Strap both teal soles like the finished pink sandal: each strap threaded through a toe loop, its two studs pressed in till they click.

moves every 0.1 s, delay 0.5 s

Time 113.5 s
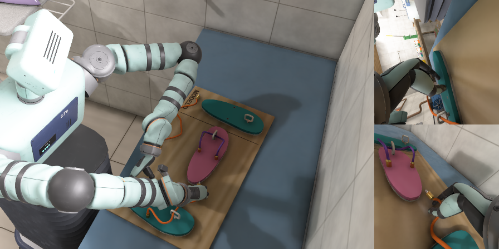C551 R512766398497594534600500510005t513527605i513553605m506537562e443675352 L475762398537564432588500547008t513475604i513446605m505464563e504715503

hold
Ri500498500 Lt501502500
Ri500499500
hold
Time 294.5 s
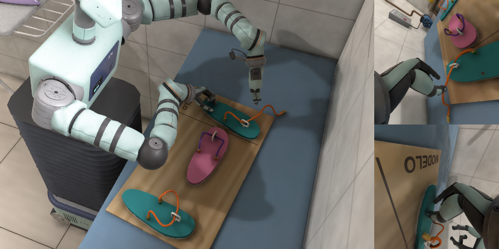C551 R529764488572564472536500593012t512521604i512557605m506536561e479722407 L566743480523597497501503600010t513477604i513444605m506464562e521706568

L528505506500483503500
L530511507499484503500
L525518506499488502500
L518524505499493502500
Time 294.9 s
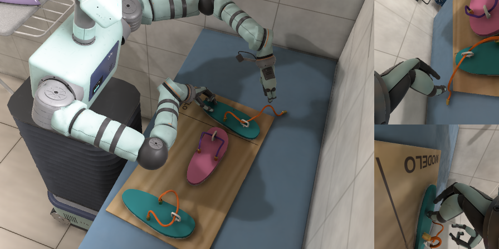C551 R529764488572564472536500593012t512521604i512557605m506536561e479722407 L576743482518598504473501596010t513477604i513444605m506464562e523704564

L509526503499496501500
L501524500
L497519499
L498511499
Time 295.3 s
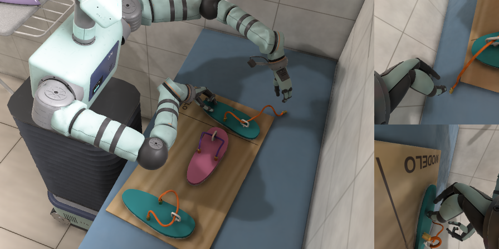C551 R529764488572564472536500593012t512521604i512557605m506536561e479722407 L589747485512599507450500587010t513477604i513444605m506464562e524705558

L498505499
hold
L499499500
hold
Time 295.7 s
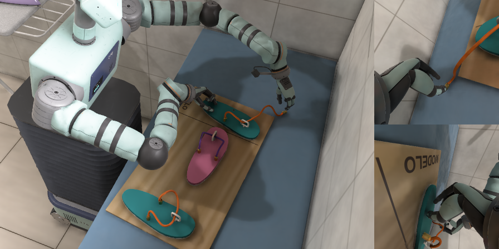C551 R529764488572564472536500593012t512521604i512557605m506536561e479722407 L592759486510599506446500584010t513477604i513444605m506464562e525711555

hold
L498505496503497496500
L497512494506494493500t500496499i500505499
L498512495504495495500t500499500i500501500
L499509498502498498500t500496499i500504499
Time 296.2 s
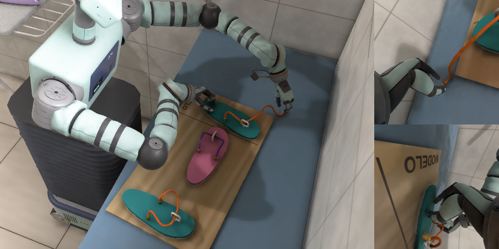C551 R529764488572564472536500593012t512521604i512557605m506536561e479722407 L592761486510599506446500584010t513477604i513444605m506464562e524713555

L500504500t500501500i500499500
L499500500500500499500
L499499500t500502501
hold
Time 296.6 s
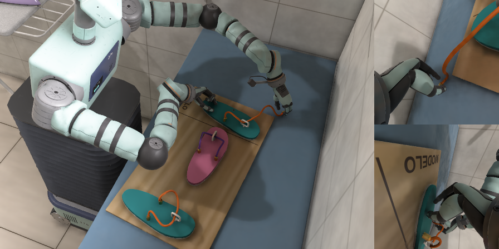C551 R529764488572564472536500593012t512521604i512557605m506536561e479722407 L592765485516598512441499581008t513476604i513446605m506464562e525713554

hold
hold
Lt500496500i500501501
Lt500494500i500503501
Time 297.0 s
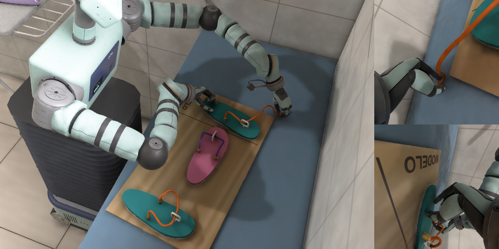C551 R529764488572564472536500593012t512521604i512557605m506536561e479722407 L592767485517598513440500580008t513476604i513446605m506464562e525714554

L499499499t500494500i500505500
Lt500494500i501507500
Lt500495500i501507500
Lt500495500i501506500
Lt500494500i501507499
Lt500492499i501508498
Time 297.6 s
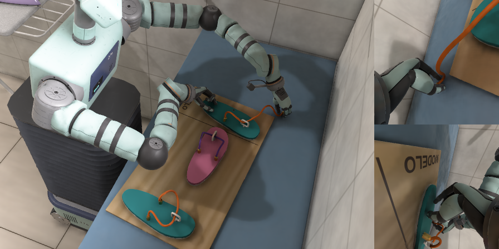C551 R529764488572564472536500593012t512521604i512557605m506536561e479722407 L592767485517598513440500580004t513472605i513447606m506464562e524714554

Lt500490499i501508498
Lt500491497i501509497
Lt501486495i502515495m500500498
Lt501484495i503518494m500500497
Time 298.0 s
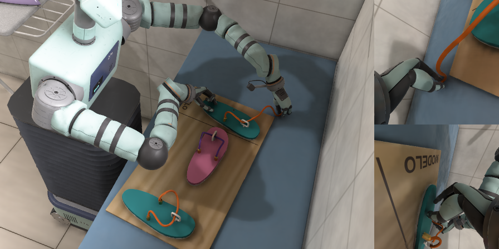C551 R529764488572564472536500593012t512521604i512557605m506536561e479722407 L592767485517598513440500580000t513469606i514453606m506464562e525714554

hold
Lm500500497
Lm500500497
hold
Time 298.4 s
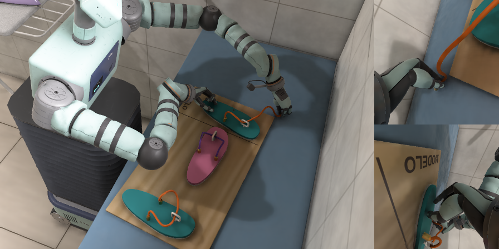C551 R529764488572564472536500593012t512521604i512557605m506536561e479722407 L592767485517598513440500580000t512467606i513452607m506464562e525714554

R500499500 L499497500m500500497
R500497499500499500500 L498496500500500501500
R500495499500495499500 L498493501499500502500m500500497
R500492499500491499500i500502500 L498490501498499502500
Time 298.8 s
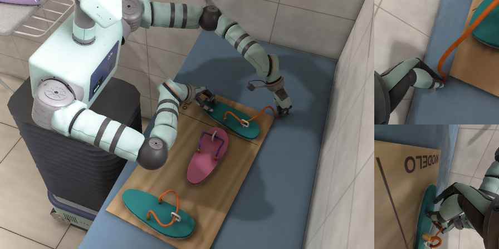C551 R529764488572564472536500593012t512521604i512557605m506536561e479722407 L592767485517598513440500580000t512467606i513453606m506464558e525714554

R501492499500487498500 L497488500498499502500m500499498
R502494498499484497500m499500501 L497487500498500502500
R503497498499483497500 L497488500498500502500m500499499
R503501498500483498500 L497489501498499502500
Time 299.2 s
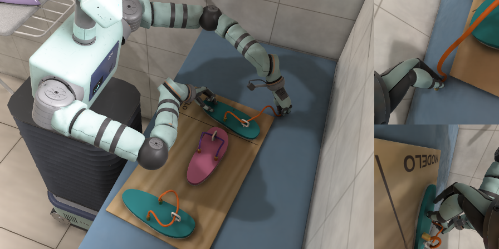C551 R529763488572564474534500594013t513521604i513557605m506536561e479722407 L592767485516598513440499580000t512467606i513452606m506464555e525714554

R503503499500486498500m500500501 L497488501498499503500e501494499
R502504499500490499500 L496488501498500504500e500493499
R500504499500494499500 L493488502496499505500
R499504499500497499500 L489488504494498508500
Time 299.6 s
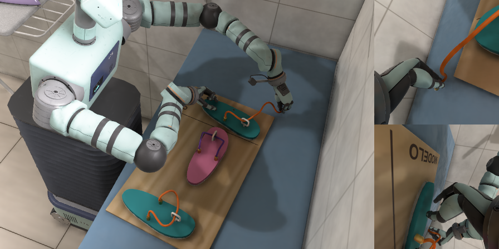C551 R531761488579561489514500599014t513520604i513559605m505536562e478717401 L592762485512599509440500580000t512467606i513452606m506463553e525712555

Rt500501500i500498500 L486490505492498510500
Rt501506499i501494499m500500498 L484490505490497511500
Rt502511498i502489498m500500497 L482490506490497512500
L482490506490497513500t501483495i503518494
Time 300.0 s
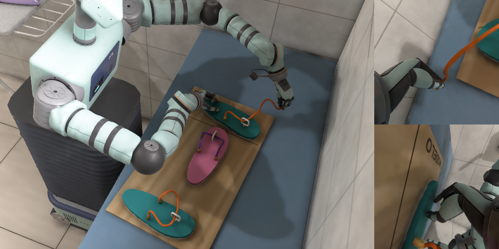C551 R533763489581559504495500600014t513520604i513559605m505536562e477713398 L591758485507600506439500579000t512467606i513452606m506462553e525710556

Rt502506499m500500497 L482491505490498513500t502481493i504520492
Rt501500500i501496499m500500497 L482492504490498512500t502480493i504521492
Rt500496501i500499500 L482494503490498511500t501485495i503518494
Rt500495501i500501500m500500498 L481497500491500511500
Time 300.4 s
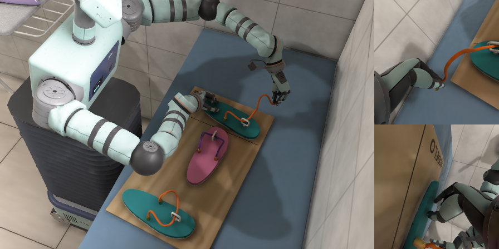C551 R532763489581558506493500600012t512523604i512558605m505536561e476714397 L584754487492599492436501576000t512467606i513452606m506462553e523709562

Rt500495501m500501499 L481500498493501510500
Rt500496501i500502500m500501500 L482502497493501509500
Rt500496501m500500502 L482501497493501508500
Ri500502501 L481502497493501508500
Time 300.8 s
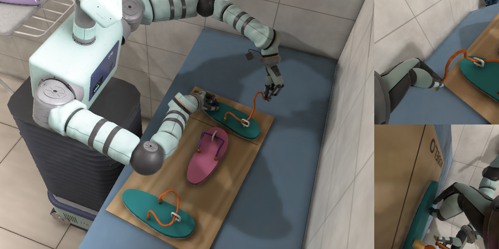C551 R532763489581558506493500600003t513529602i513554604m505536558e476714397 L576750489474594477433500574000t512466606i513451607m506462553e521709569

Rt501497501m500500503 L481502497493501508500
L482502497493501508500
L482502496493502508500
Rm500500501 L482503497493502509500t501484495i503518494
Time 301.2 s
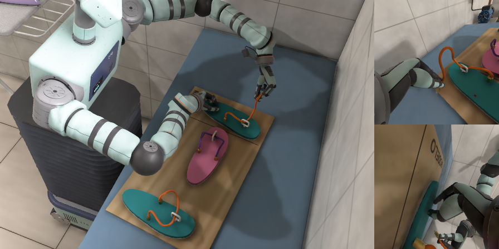C551 R532763488581558506493500600008t512525603i513555604m505537557e476714397 L567751488461586466433499575000t512466606i513452607m506462552e519712573

Rm500500501 L481503497493501509500
L481503496493501508500
Rm500500501 L482502496493502508500
L483502497493501507500
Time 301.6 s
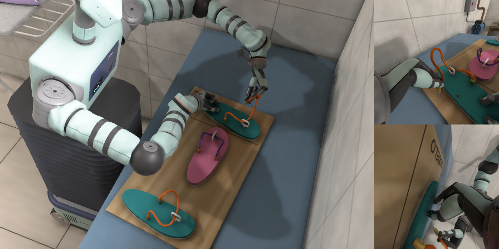C551 R532763488581558506493500600011t512522604i513555605m505537559e476714397 L559752487451576458435499576000t512467606i513452607m506462552e517716577

Ri500503500 L486502497495501506500
L491500498497501504500
L495500499498501502500
L497499499t501487496i503515495m500500501e499507497
